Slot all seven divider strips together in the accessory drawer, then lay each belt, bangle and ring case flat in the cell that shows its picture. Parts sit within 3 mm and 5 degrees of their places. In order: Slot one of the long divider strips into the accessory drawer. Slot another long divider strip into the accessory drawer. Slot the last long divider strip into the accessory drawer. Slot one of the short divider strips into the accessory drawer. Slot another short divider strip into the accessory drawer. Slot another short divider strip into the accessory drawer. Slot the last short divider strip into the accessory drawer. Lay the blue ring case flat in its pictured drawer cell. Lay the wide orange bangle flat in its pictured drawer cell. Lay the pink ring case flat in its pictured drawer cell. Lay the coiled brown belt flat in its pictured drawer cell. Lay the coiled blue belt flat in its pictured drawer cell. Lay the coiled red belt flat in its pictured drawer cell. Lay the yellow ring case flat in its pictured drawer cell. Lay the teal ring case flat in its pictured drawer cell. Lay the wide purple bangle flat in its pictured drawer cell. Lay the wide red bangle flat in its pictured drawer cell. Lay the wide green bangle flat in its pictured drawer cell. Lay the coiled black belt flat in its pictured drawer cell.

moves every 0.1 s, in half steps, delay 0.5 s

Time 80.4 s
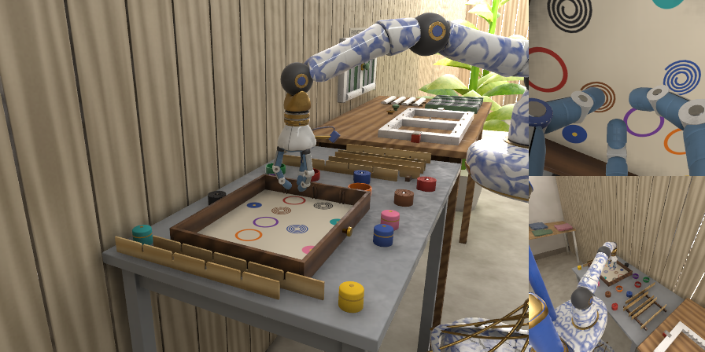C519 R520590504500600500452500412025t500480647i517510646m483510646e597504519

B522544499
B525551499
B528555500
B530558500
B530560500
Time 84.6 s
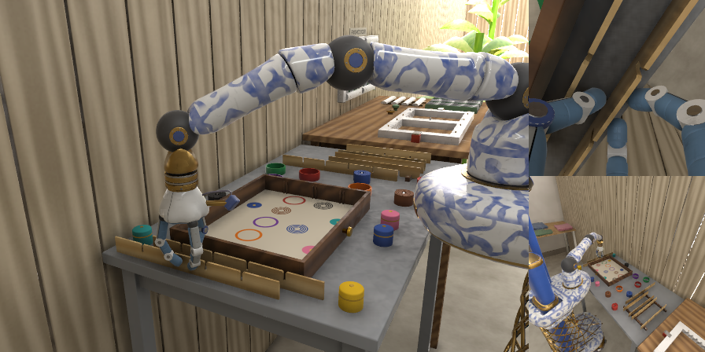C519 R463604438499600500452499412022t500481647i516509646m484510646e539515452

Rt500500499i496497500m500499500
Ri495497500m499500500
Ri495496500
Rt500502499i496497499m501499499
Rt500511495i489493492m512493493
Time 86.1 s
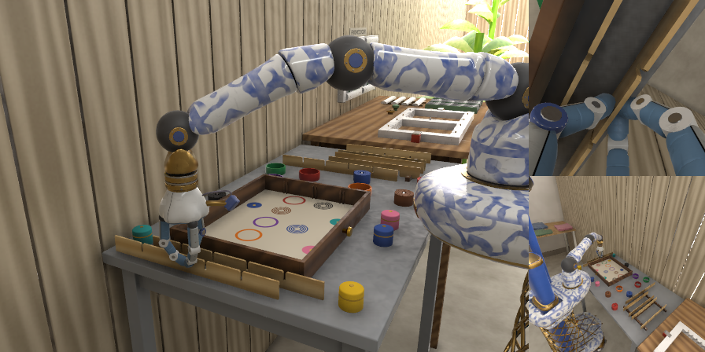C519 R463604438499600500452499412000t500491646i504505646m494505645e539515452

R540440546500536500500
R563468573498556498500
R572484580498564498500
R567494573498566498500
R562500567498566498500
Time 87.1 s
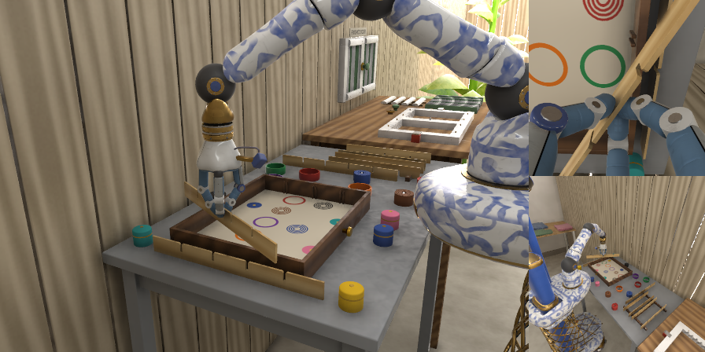C519 R480586457499600499412499452000t500491646i504505646m494505645e551485461

R563502569500560498500
R562508567498554500500
R548514551498540500500
R532518534500526500500
R516512516502512498500
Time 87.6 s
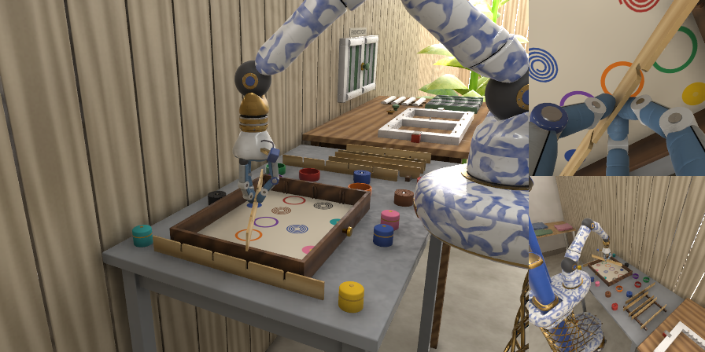C519 R497587475498600498401499512000t500491646i504505646m494505645e560473466

R505504505
hold
hold
R498500500498498498500
R498504498497498496500
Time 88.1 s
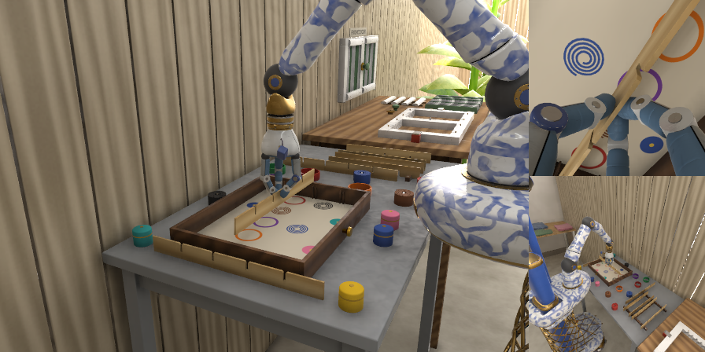C519 R510590489498600498413499549000t500491646i504505646m494505645e565469471

R498508498497498496500
R498510498
R500510498
R502506500
R502506500
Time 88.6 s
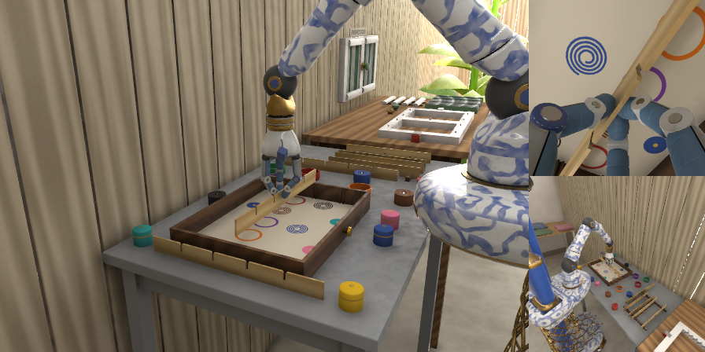C519 R510590489500600497413501549000t500491646i504505646m494505645e564469471

R500508500500500498500
R498510500
R500510500
R500510500502500500500
R500510500
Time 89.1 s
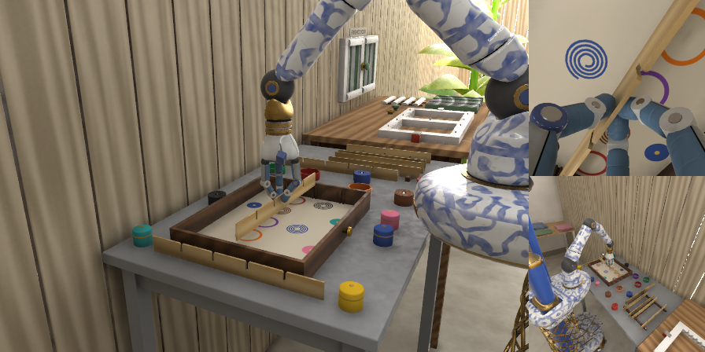C519 R510593489501600496413503548000t500491646i504505646m494505645e563471472

R500508498
R500502500502500500500
hold
hold
hold
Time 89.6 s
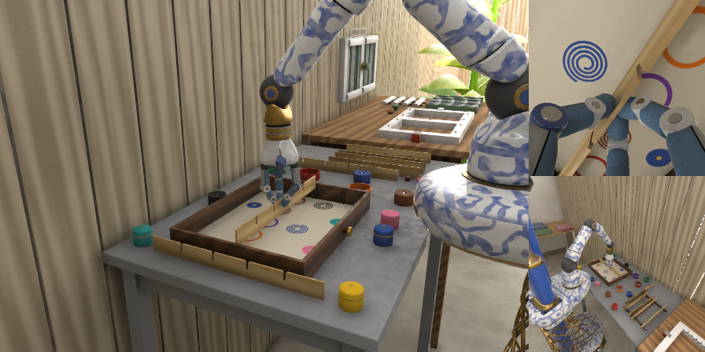C519 R510595488502600497413503548000t500491646i504505646m494505645e561473472

R500510500
R500520500
R500526500
R500526500
R500522500
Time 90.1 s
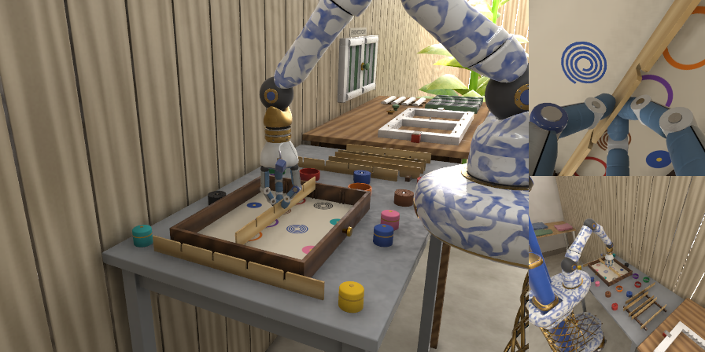C519 R510596488502600498413503548000t500491646i504505646m494505645e560473471

R500516500t500517490i481487484m519488486
R500508500t500506497i493495496m507496496
Rt500499500i501500500m499500500
Rt500499500i501501500m499501500
Rt500498500i501501500m499501500
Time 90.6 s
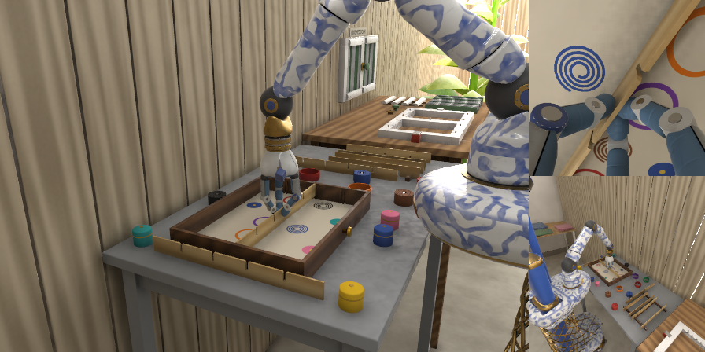C519 R510602488502600498413503549000t500491646i504505646m494505644e558476472

Rt500498499i502501499m498501499
Rt500495500i506503500m495502500
Rt500492500i509503500m493503501
Rt500495501
Rt500497500m496502501
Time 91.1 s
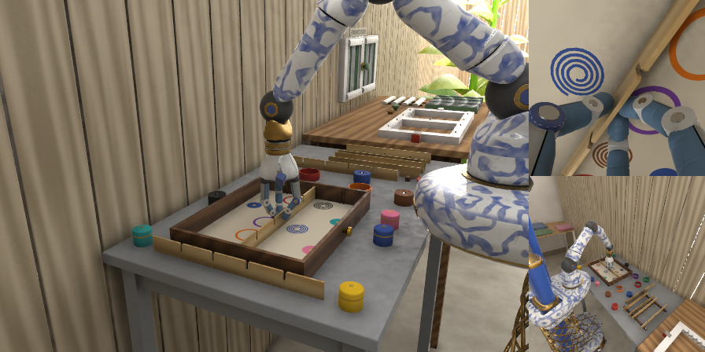C519 R510603488502600498413503549005t500488647i506506646m492506645e557477472

Ri503501501m497501501
hold
hold
Ri501500500
hold
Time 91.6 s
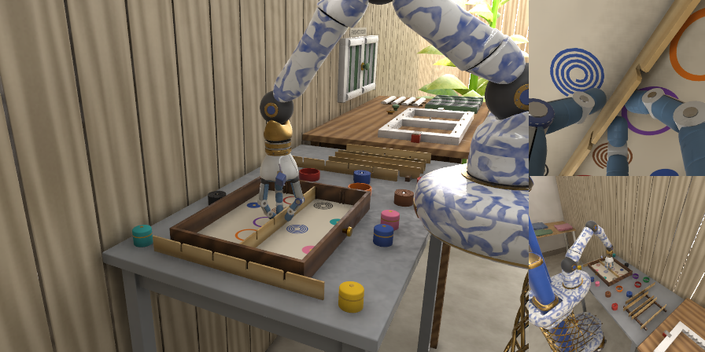C519 R510604488502600498413503549019t500481647i514509646m486509646e557477472

hold
R500478500
R501456504t500499500i501501500m498501500
R513446524500508500500
R524450550500518500500
R538468580498528498500
R547484601500538500500
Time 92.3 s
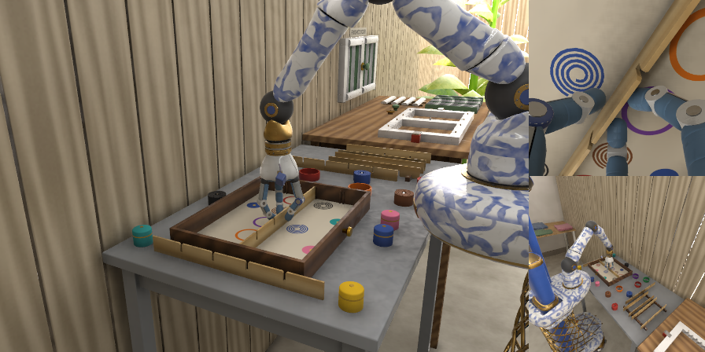C519 R510603488502600498413503549022t500481646i516510647m484510646e557477472

R552496610500544500500
R554500610500548500500
R554500612502552500500
R554500612502554500500
R554500612502556500500
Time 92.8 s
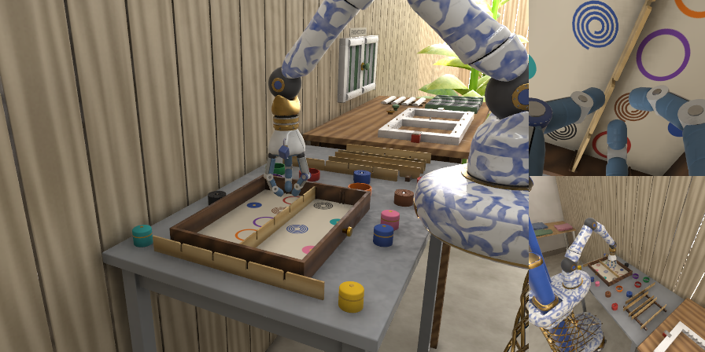C519 R516592502502600497422503562025t500480647i517510647m482511646e564470475

R552498610502556498500
R554498610502556498500
R552500612502556500500
R552500612502554500500
R554500612502552500500
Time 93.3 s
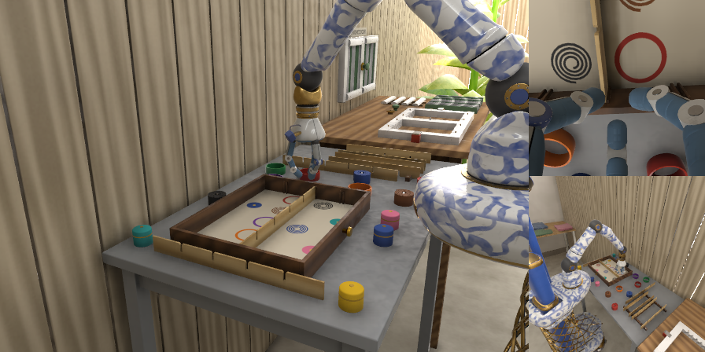C519 R530592532500600497459502591025t500480647i517510647m482511646e568471489

R554500612502550500500
R552502610502546500500
R545508599502538498500
R539514584502530498500
R527522558502520500500
